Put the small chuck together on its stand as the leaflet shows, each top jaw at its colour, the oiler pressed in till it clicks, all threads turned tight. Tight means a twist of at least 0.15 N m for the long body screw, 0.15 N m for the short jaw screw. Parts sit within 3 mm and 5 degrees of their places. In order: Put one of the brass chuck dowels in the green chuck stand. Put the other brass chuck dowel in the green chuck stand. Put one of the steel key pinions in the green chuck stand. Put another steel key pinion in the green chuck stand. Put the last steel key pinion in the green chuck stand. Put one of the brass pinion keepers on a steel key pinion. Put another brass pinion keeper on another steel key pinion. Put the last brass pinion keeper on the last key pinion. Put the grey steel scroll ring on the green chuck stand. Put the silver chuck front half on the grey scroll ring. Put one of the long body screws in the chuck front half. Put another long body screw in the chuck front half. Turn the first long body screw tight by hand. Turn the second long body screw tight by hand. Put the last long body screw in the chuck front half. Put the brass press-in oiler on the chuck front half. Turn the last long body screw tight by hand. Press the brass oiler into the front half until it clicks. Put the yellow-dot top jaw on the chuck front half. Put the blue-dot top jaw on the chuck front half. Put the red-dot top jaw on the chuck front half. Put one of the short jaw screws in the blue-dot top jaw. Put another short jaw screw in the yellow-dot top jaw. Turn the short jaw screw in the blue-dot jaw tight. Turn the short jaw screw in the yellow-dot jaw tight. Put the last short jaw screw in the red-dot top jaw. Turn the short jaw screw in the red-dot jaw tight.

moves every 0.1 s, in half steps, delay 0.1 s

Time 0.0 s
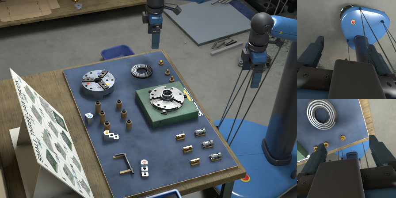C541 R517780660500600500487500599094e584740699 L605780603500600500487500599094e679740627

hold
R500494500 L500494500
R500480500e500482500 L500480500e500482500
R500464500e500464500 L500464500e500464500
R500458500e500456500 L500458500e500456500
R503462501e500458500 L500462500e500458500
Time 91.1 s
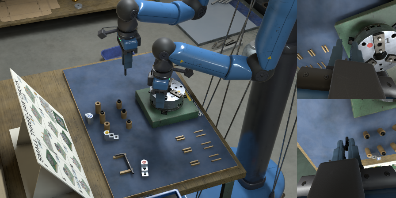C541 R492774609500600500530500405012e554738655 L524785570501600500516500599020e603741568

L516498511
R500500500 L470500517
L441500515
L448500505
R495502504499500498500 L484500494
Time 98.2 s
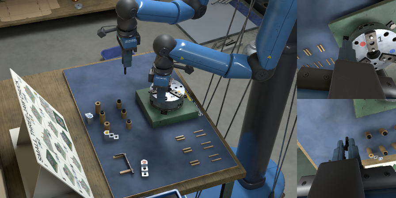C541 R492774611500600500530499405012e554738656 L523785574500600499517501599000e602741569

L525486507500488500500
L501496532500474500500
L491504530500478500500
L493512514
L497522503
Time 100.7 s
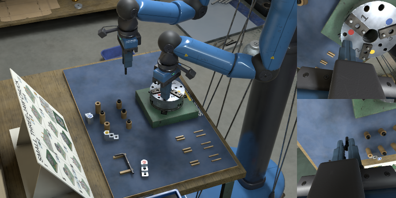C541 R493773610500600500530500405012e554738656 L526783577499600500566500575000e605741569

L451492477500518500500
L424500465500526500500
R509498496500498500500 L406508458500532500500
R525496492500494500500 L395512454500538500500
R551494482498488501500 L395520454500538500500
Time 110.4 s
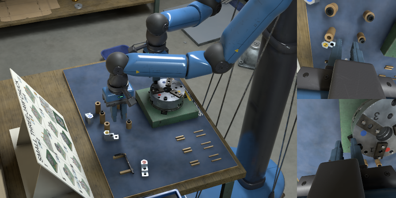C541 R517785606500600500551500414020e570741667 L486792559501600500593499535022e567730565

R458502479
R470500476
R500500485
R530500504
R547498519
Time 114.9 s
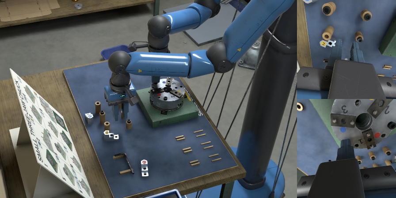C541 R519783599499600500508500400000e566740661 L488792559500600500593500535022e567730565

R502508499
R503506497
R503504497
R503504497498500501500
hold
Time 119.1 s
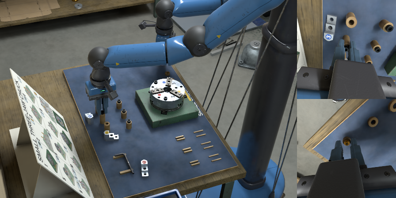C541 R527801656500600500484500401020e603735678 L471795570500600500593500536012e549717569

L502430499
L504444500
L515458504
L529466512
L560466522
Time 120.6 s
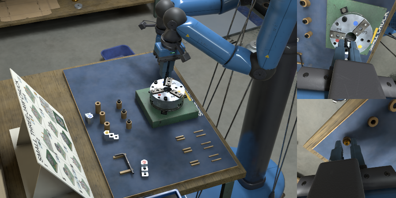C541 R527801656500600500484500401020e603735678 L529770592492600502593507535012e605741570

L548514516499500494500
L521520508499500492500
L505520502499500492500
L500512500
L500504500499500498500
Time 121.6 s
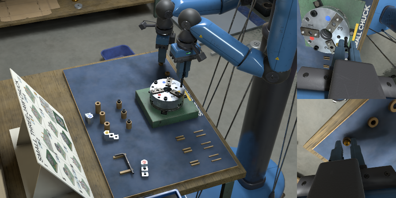C541 R527801656500600500484500401020e603735678 L542774597498600501594502535012e613741567

R500510500 L498502501499500498500
L498508501
L500514500498500496500
L500524500
L500530500
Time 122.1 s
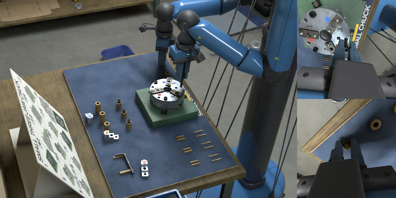C541 R527804656500600500484500401020e603735678 L541776597499600500594501535012e612741567

L502532499
L500526500
R500500500 L500520500
L500512500
L500506500
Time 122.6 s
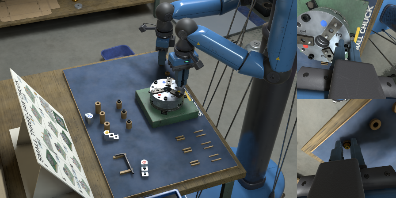C541 R527804656500600500484500401020e603735678 L541784597500600500594500535012e614741567

hold
hold
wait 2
R497500499
hold
hold
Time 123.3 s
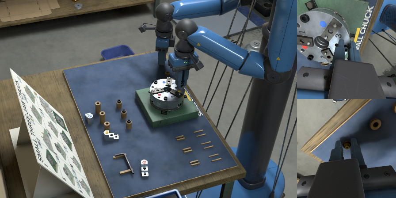C541 R527804656500600500484500401020e603735678 L541784597500600500594500535012e614741567

hold
R500500500500502500480 L500504500500500500510
L500504500500500500508
hold
hold
hold
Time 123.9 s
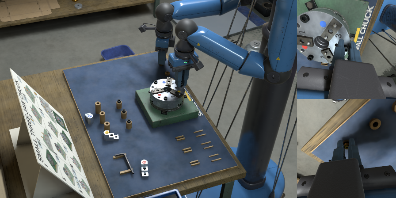C541 R527804656500600500483500401012e603735678 L541784597500600500594500535020e614741567

hold
R500482500 L498498505
R500452500500498500500 L496494515
R501434487500488500500 L493496520
R501434467500472500500 L493500520
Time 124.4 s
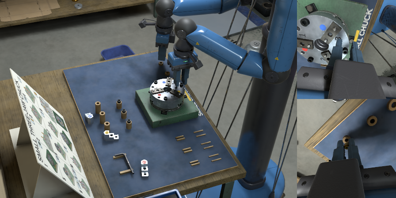C541 R527799656500600500484500401012e603735678 L541784598500600500594500535020e613741567

R501436456499462498500 L503502518
R501436456499464498500 L517502514
R501450467500474500500 L528502510
L533502505
R501494497 L523500497
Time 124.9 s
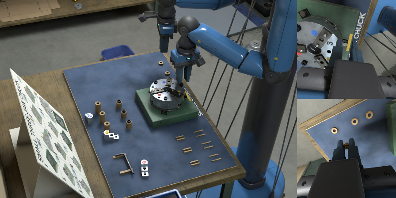C541 R527782646499600500513500401012e597736683 L544785603500600500594500535020e613741567

L506500489
R500500500 L501498471
L511500450
L518500445
L516498471
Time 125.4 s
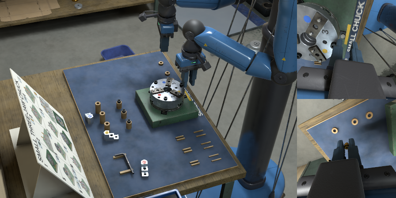C541 R527782647500600500513500401012e597736683 L549785596501600501594499535020e619740564

L504498509
L488500544
L479500548
L480500524
L492500486
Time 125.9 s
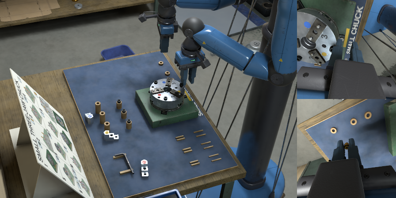C541 R527782646500600500513500401012e597736682 L547785601500600500594500535020e617741564

L509500450
L519500442
L517498469
L506500508
L489502546
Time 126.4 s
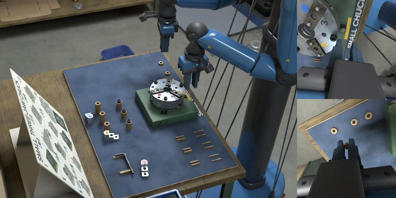C541 R527782646500600500513500401012e597736682 L550785594500600501594500535020e622740563

L480500550
L480498524
L491498484
L511498450
L520500441
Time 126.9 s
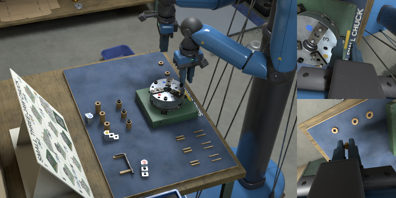C541 R527782647500600500513500401012e597736683 L547785600501600501594499534018e617741565

L516498467
L506500508
L489500546
L480500550
L480500524
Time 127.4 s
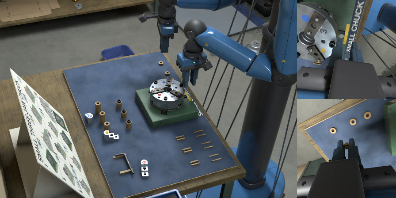C541 R527782645500600501513501401012e597736682 L548785600500600500594500535020e619740564

L492498486
L511498450
L522498440
L518498466
L506500508
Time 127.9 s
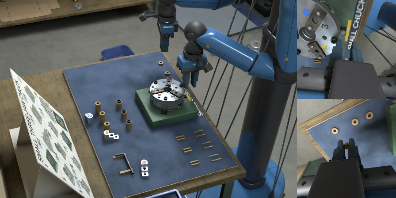C541 R528782646500600500513500401012e597736683 L550785594500600501594500535020e621740564

L487500547
L478500551
L480500524
L493498483
L513498449
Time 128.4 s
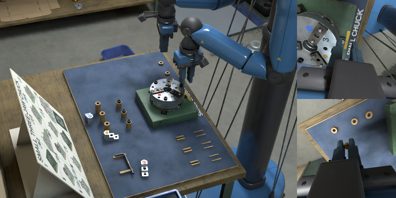C541 R527782646500600500513500401012e597736682 L546785602500600500594500535020e616741565

L520498441
L516498467
L506500508
L489502546
L478500551
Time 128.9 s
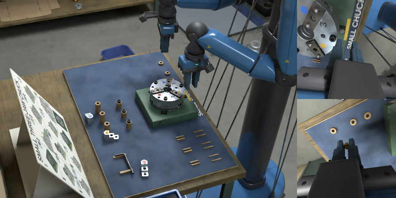C541 R527782645500600501513501401012e597736682 L550785596500600501594500535020e621740563

L480498524
L494498485
L511500450
L520500441
L516498467
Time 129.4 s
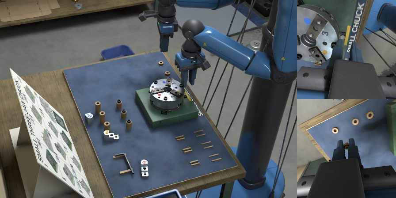C541 R527782647500600500513500401012e597736683 L548785597501600501594499535020e619740564

L507500506
L492500538
L482500540
L480500519
L492498486
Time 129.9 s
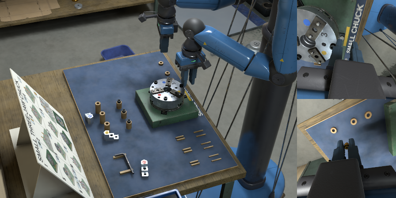C541 R527782646500600500513500401012e597736682 L548785600500600500594500535020e618740564

L506498458
L514498452
L513500475
L506502508
L495500535
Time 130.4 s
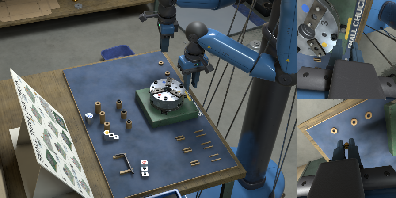C541 R527782646500600500513500401012e597736682 L550785594500600500594500535020e622740563

L485498535
L475500513
L481500491
L488500483
L492500475
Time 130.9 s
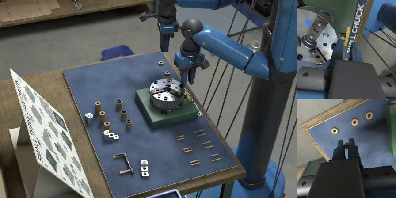C541 R528782647499600500513500401012e597736682 L547785599501600500594499535018e617741565

L495500467
L497500467
hold
hold
hold
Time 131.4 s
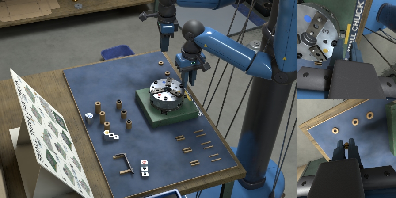C541 R528782647500600500513500401012e597736683 L548784597501600502594498533018e619740564

hold
hold
hold
R494500492
R493500490
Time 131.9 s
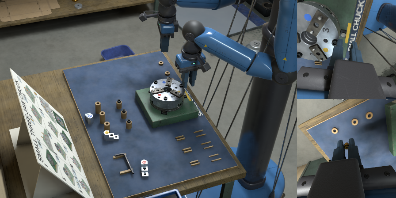C541 R527782647500600500513500401012e597736682 L548784597501600502594498533018e619740564

hold
hold
hold
L492502482494496502482
hold
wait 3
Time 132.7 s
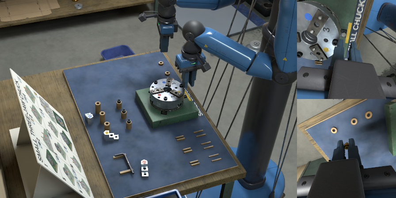C541 R527782646500600500513500401012e596737682 L547784596500600501594499535008e619740564

hold
L499492513
L494482531
L484482524500492500500
L473492492500476500500
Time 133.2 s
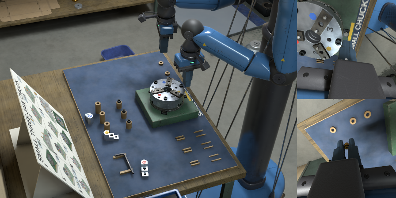C541 R527782645500600500513500401012e596737682 L546784596500600500594500535000e617741565

L475504476500474500500
L487510486
L498518496
L503526501
L503532501500508500500
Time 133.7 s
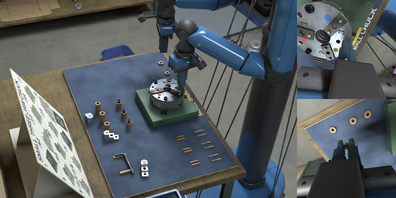C541 R527782645500600500513500401012e596737682 L541783595500600500588500548000e614741567

L503532501499522498500
L504532500501534497500
R494502501499500498500 L504532498500538496500
R496500500 L504532498498538496500
L504532498499538498500
